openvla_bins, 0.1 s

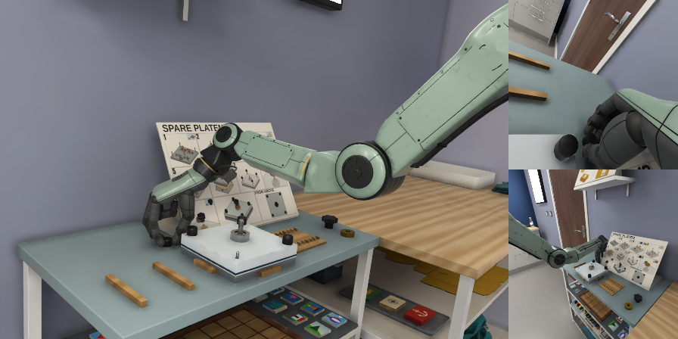R -196 154 983, -13 97 19, -97 -9 -21, 13, tips 19 40 148, 32 72 150, 8 72 149, -13 49 72. Base. Camera 377, 9 -98 -19

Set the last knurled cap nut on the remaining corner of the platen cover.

128 125 128 128 128 128 0 128 128 128 128 128 128 128 128 128 128 128 128 128 128 128
